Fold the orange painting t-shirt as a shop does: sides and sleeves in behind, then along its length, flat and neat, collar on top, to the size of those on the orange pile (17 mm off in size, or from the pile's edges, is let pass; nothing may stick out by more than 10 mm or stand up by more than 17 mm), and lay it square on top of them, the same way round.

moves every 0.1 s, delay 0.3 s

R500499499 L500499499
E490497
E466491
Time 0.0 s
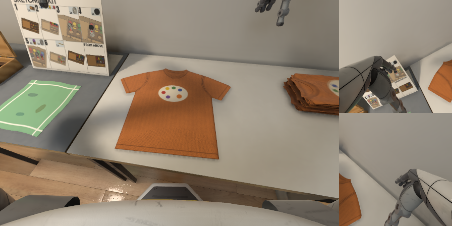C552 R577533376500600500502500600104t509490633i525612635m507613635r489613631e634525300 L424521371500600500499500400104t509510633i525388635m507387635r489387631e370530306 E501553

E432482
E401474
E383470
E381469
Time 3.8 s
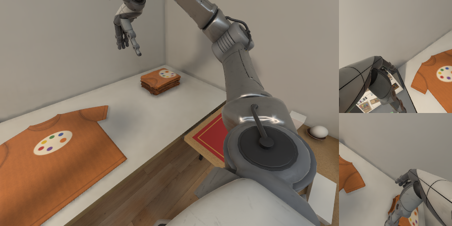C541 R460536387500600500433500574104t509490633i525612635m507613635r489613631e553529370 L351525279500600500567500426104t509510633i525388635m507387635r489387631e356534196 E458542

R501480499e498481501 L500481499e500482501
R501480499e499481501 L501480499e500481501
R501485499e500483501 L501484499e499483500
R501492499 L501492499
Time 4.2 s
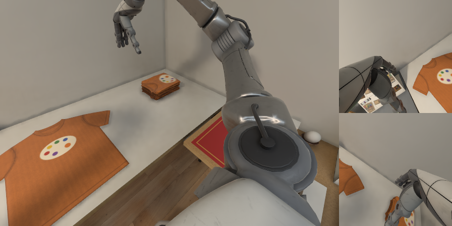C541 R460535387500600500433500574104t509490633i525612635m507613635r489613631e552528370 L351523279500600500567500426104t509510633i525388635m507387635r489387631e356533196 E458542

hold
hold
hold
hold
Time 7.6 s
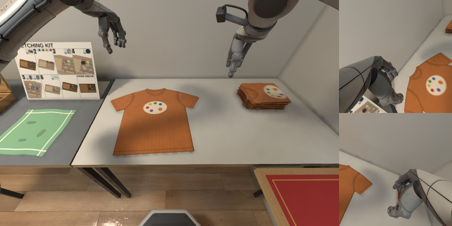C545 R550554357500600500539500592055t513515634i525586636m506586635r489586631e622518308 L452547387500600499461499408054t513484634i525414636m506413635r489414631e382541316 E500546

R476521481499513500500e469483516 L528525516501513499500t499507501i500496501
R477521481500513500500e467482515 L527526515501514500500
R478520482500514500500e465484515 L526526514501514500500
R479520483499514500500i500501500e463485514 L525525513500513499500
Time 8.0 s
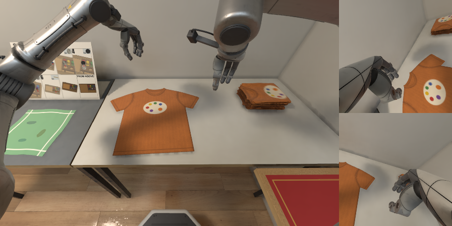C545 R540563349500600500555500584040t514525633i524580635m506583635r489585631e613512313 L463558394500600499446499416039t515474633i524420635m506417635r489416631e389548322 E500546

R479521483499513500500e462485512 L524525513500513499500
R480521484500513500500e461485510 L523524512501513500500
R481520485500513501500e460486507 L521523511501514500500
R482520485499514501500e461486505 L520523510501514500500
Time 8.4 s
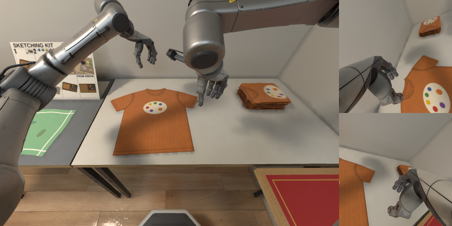C545 R531572342500600500571500570049t513518634i525583636m506584635r489585631e598504319 L475569401500600499429499429049t513482634i524417636m506417635r489416631e399553327 E500546

R483520485499514500500e463496508 L520523510501513499500
R484520486500513500500e468509512 L518523509501513499500
R485521487500513500500e473516513 L517523509501513500500
R487521487500513500500 L516523508501513500500
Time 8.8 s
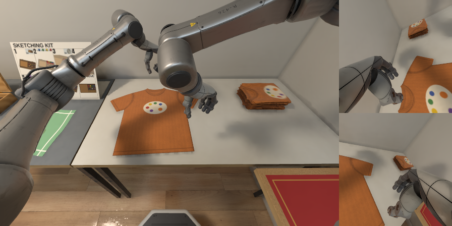C545 R522583335500600500585500552050t513518634i525584636m506584635r489585631e576497324 L485581407500600499415499448049t513482634i524417636m506417635r489416631e411558331 E500546

R487520487500513500500 L515522506500513500500
R487520488500513500500 L514521505500513500500
R488521489499513501500 L513521505501513500500
R489521489499513501500 L511522504501513500500
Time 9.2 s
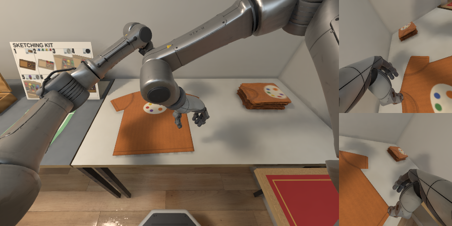C545 R515593329501600501594499534050t513518634i525584636m506584635r489585631e564503328 L492592411500600499406500466049t513482634i524417636m506417635r489416631e421561334 E500546

R491521490500513500500 L510521503501513500500
R491519491500511500500 L509519502501511500500
R492518491500508501500 L508518501500508501500
R494515492500504501500 L506515500500504501500
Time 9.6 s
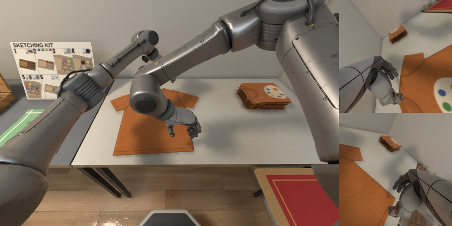C545 R510602325501600500599499514050t513518634i525584636m506584635r489585631e555512332 L497602414500600500401500486049t513482634i524417636m506417635r489416631e433561336 E500546

R496513494 L505512499
R496510495 L502510499
R497508496 L502508499
R499505497 L502505498
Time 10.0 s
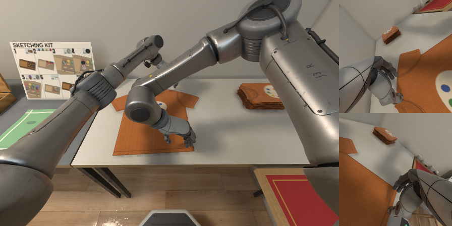C545 R507609322500600500600500506050t513518634i525584636m506584635r489585631e551518334 L499609415500600500400500494049t513482634i524417636m506417635r489416631e441562336 E500546

R500502498
R500500499 L500499498
hold
L500499498
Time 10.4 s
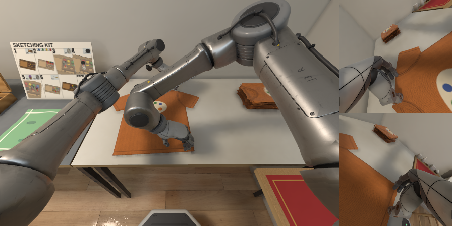C545 R506612321500600500600500506050t513518634i525584636m506584635r489585631e549520334 L500612415500600500400500493049t513482634i524417636m506417635r489416631e442563336 E500546

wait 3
L500498497
R501499498 L500498495
hold
hold
R500499499
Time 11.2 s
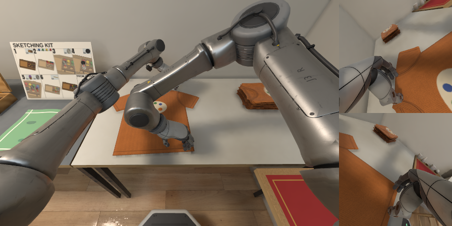C545 R506612321500600500600500506050t513518634i525584636m506584635r489585631e550520334 L500612415500600500400500493049t513482634i524417636m506417635r489416631e442563336 E500546

hold
hold
R500501499 L500500498
R500503499 L500502498500500499500
R500506500500500499500 L500505498
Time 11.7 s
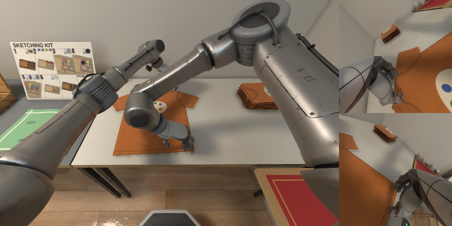C545 R506612321500600500600500506050t513518634i525584636m506584635r489585631e550520334 L500612414500600500400500493049t513482634i524417636m506417635r489416631e441564336 E500546

R500507500 L500506499
R500507499 L500507499500500499500
R501507499 L501507498
R501506499500500499500 L501505498
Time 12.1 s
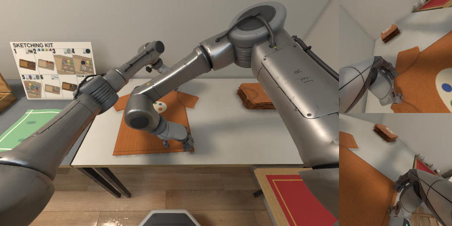C545 R506614321501600500600499506050t513518634i525584636m506584635r489585631e549521334 L500614414501600500400501493049t513482634i524417636m506417635r489416631e441564336 E500546

R500504499 L500502498501500500500
L500500498
hold
hold
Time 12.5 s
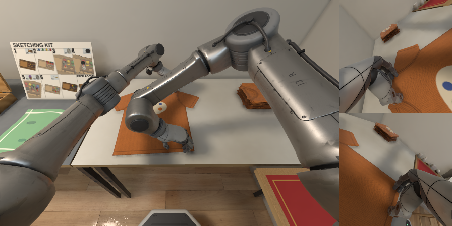C545 R506617321502600500600498506050t513518634i525584636m506584635r489585631e548524335 L501617415501600500400501493049t513482634i524417636m506417635r489416631e442566335 E500546

L500499498
R501500499 L500501498
R501501499 L500503497
R500502499 L500504497
R500502499 L500504498
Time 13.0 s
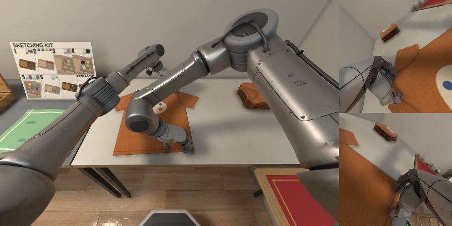C545 R506617321502600500600498506050t513518634i525584636m506584635r489585631e547524335 L500617415502600500400502493049t513482634i524417636m506417635r489416631e442566335 E500546

R500502500 L500505498
hold
R501502500 Li501500500
hold
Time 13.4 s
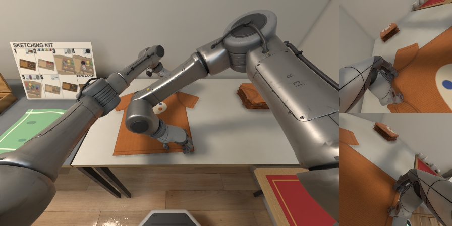C545 R506618321502600500600498506050t513518634i525584636m506584635r489585631e547525335 L501619415502600501400502494049t513482634i524417635m506417635r489416631e443567335 E500546

L500504498i501499500m500499501
Rt500500501
Lt500501501
R500501500 L500503498
hold
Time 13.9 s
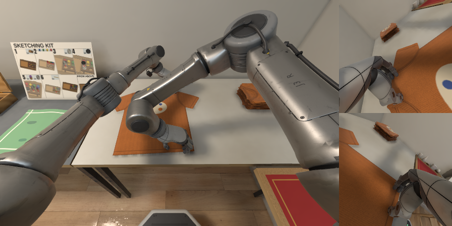C545 R506618321501600500600499506049t513518634i525584636m506584635r489585631e548525336 L501618415501600501400502493049t513482634i525416635m506417635r489416631e443567336 E500546

Rt500499500i501500500
hold
Li500499500
Rm500499500 Lt500501500
Lm500498500
Ri500500499
hold
Ri499500500 Li499500501
Rt500502500i499498501m500498500r500497500 Lt500498500i500502500m500502500r500502500
Rt501505500i500496501m500495500r500495500 L500504498t501495500i500505500m500505500r500505500
Ri500495500r500495500 Li500506500
Rt501505500i500494500m500495500r500495500 Lm500505500r500505500
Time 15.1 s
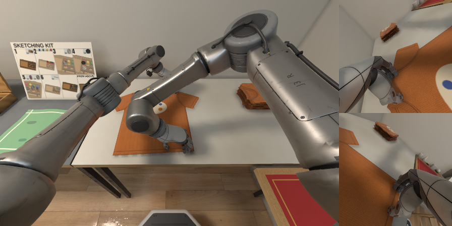C545 R506618321501600500600499507049t513518634i525583635m506583635r489584631e548525336 L501618415501600501400501493049t513482634i525417636m506416635r489416631e443566336 E500546

R501502500t501505500i500494500m500495500r500495500 L500505498t501495500i500505500m500505500r500505500
Rt501505500i500495500m500495500r500495500 Li500506500m500505500r500505500
Rt501505500i500494500m500495500r500495500 Lt501495500i500506500m500505500r500505500
Rt501506500i500494500m500495500r500495500 L500504498t501495500i500506500m500505500r500505500
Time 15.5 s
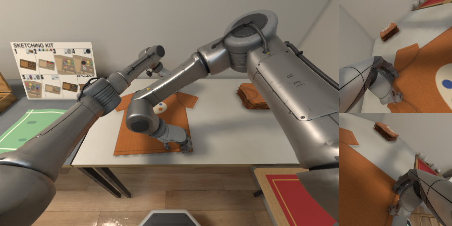C545 R506618321501600500600499506040t514521634i525577636m506577635r489578631e548525336 L501618415501600501400501494042t514479634i525421636m506422635r489422631e443566336 E500546

Rt501506500i500494500m500495500r500495500 Lt501495500i500506500m500505500r500505500
Rt501506500i500494500m500495500r500495500 L500505498t501495500i500506500m500505500r500505500
Rt501507500i500494500m500495500r500495500 Lt501494500i500506500m500505500r500505500
R501501499t501507499i500494499m500495500r500495500 Lt501494500i500506500m500505500r500505500
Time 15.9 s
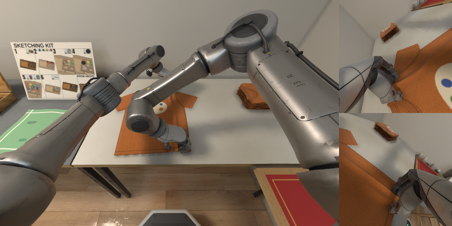C545 R506618321501600500600499506029t514525635i525570636m506571635r489571631e548525336 L501618415501600501400501494032t514476634i525428636m506428635r489428631e443566336 E500546

Rt501507499i500493499m500495500r500495500 L500504498t501494500i500506500m500505500r500505500
R501502500t501506500i500494500m500495500r500495500 Lt501494500i500506500m500505500r500505500
Rm500495500r500495500 Lt501494500i500506500m500505500r500505500
Rt501504500i500495500m500495500r500495500 Lt501494500i500506500m500505500r500505500
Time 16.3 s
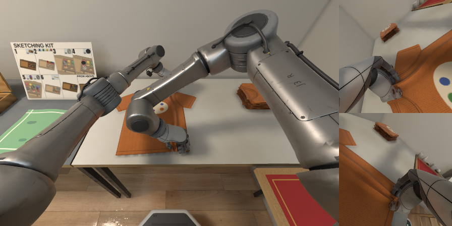C545 R506618321501600500600499506016t515532634i525563635m506564635r489565631e548525336 L501618415501600501400502494020t515471635i525435636m506435635r489435631e443566336 E500546

Rt501506500i500494500m500495500r500494500 L500505498t501494500i500507500m500505500r500505500
Rt501507500i500493499m500495500r500494500 Lt501494500i500507499m500505500r500505500
Rt501507500m500495500r500494500 Lt501493500i500506499m500505500r500506500
Rt500502499m500494499 Lt500498500m500506500r500505500
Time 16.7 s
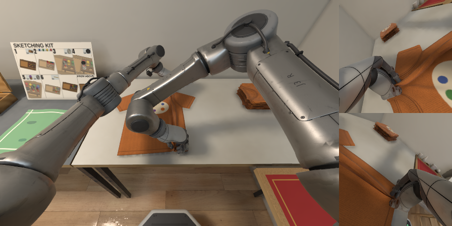C545 R506618321502600500600498506006t516536635i525558636m506558635r489559632e548525336 L501618415502600501400502494007t516465635i525442636m506441635r489441632e443566336 E500546

Rt502517495i497491497m500495498 Lt501493498i499504499m500503499
Rt504533486i494482492m499490494 L499505498t503475491i496513495m499507496
Rt507547475i492475487m499487492 Lt505459481i493521490m499511493
Rt507547474i492475487m499486492 Lt507452474i492525487m499514492
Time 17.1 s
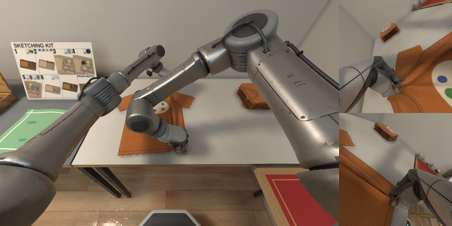C545 R506618322502600500600498506001t516537635i526554636m507555636r489552632e548525336 L501618415501600501400501494002t516464636i526446636m507445637r489447632e443566336 E500546

R500501499t507547474 Lt507453474
Rt506545475 Lt507453474
R501502500t506545474i492475486 Lt507454474i492526486
Rt506544474 Lt507454474
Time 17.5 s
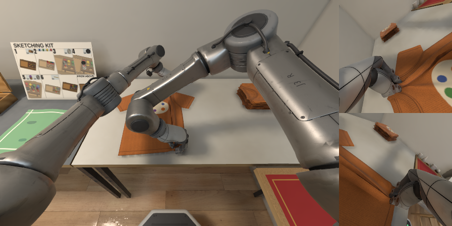C545 R506618321502600500600498506000t517541635i526553635m502552634r489549631e547525336 L501618415501600501400501494000t516461635i525447635m504446635r489448632e443566336 E500546

Rt506544474 Lt507454474
Rt506544475 Lt507454474
Rt506544475 Lt507454474
Rt506544475 Lt507454474
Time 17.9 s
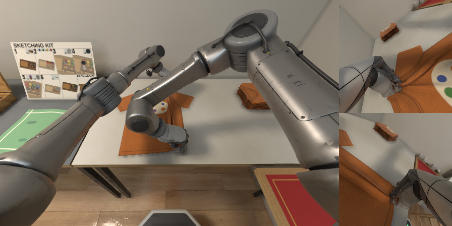C545 R506618321502600500600498506000t517542635i526554636m502552634r489549631e548525335 L501618415501600501400501494000t517461635i526446636m502447635r489450631e443566336 E500546

Rt506544475r500502501 Lt507454474
Rt506544475 L500505497t507454474
Rt506544475 Lt507454474
R500502499t506544475 Lt507454475
Rt506544475 L500504498t507454475
Rt506544475 Lt507454474
Rt506544475 Lt507454474
Rt506544475 Lt507454474
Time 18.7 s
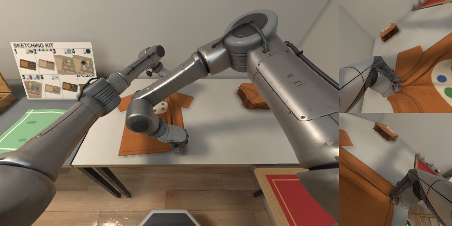C545 R506618321502600500600498506000t517542635i526554636m502552634r489549631e547525335 L501618415501600501400501494000t517461635i526446636m502447635r489450631e443566336 E500546

Rt506544475 L500505498t507454475
Rt506544475 Lt507454475
Rt506544475 L500504498t507454475
Rt506544475 Lt507454474
Rt506544475 Lt507454474
Rt506544475 Lt507454475
Rt506544475 Lt507454475
Rt506544475 Lt507454475
Rt506544475 Lt507454474
Rt506544475 Lt507454474
R501501500t506544475 L500503498t507454475
R501499500t506544475 L500502498t507454475
R500497499t506544475 L500499498t507454475
R500494499t506543475 L500496497t507454475
R500491499t506542475 L499491497t507454475
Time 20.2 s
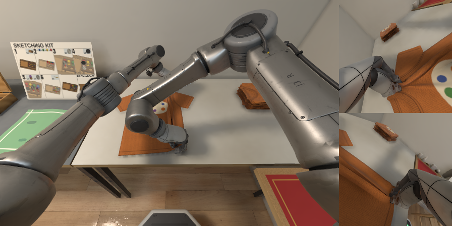C545 R506618321502600500600498506000t517542635i526554636m502552634r489549631e548524335 L501618415501600500400501494000t517461635i526446636m502447635r489450631e443566336 E500546

R499488498500500501500t506541475 L498487498t507454475
R498486498t506541475 L498484498t507454475
R497485499t506541475 L497484498t507454475
R496485499t506541476 L495484498t507454475
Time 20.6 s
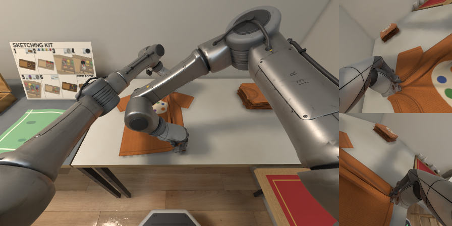C545 R506615321502600500600498506000t518545634i526555636m503552634r489549631e548522334 L500616415501600500400501494000t517461635i526446636m502447635r489450631e441566335 E500546

R496484498t506541476 L495484497t507454475
R495484498t506541476 L494483497t507454475
R494483499t506541476 L493482498499500501500t507454475
R493483499500500501500t506541476 L493481498t507454475
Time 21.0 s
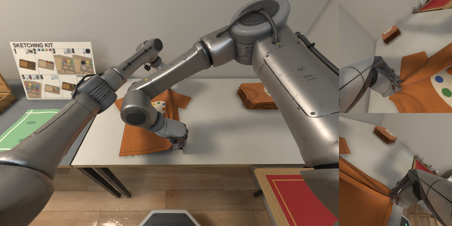C545 R505608321501600500600499506000t518545634i526555636m503552634r489549631e548518333 L499609415501600500400501494000t517461635i526446636m502447635r489450631e438563336 E500546

R493483498t506541476 L493481498t507454474
R493484498t506540476e496489496 L493483498t507454474
R493485498t506540476e494484494 L492485498t507454475
R494487499t506540476e493483493 L493487498t507454475
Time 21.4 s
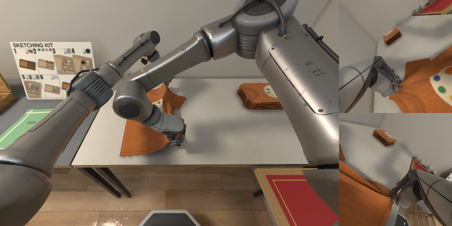C545 R502602321500600500600500506000t518545634i526555636m503552634r489549631e548515332 L496603414501600500400501494000t517461635i526446636m502447635r489450631e437560336 E500546

R495490499t506540476e495487494 L495489498t507454475
R497494499t506540476 L497492498t507454474
R499496499t506540476 L499495498t507454474
Rt506540476 Lt507454475
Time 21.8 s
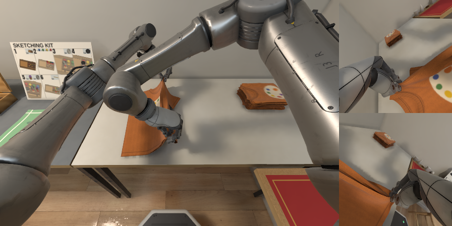C545 R499596320500600500600500506000t518545634i526555636m503552634r489549631e545508330 L493597414501600499400501493000t517461635i526446636m502447635r489450631e434558336 E500546

Rt506540476 L500499498t507454475
Rt506540476 Lt507454475
Rt506540476 Lt507454474
Rt506540476 Lt507454474
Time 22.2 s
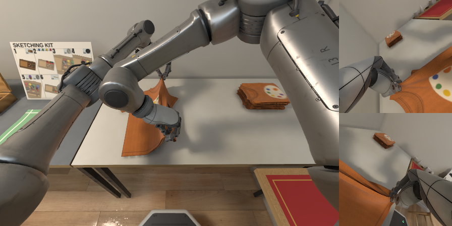C545 R498594320500600500600500507000t518545634i526555636m503552634r489549631e545506329 L492594414501600499400501494000t517461635i526446636m502447635r489450631e434557336 E500546

Rt506540476 Lt507454474
Rt506540476 Lt507454475
R500500499t506540476 L500499498t507454475
R499499499t506540476 L499498498t507454474
R498494499t506540476 L498494498t507454474
R498489499t506540476 L498489497t507454474
R497485498t506540476 L497484497t507454475
R496482497t506540476 L496481497t507454475
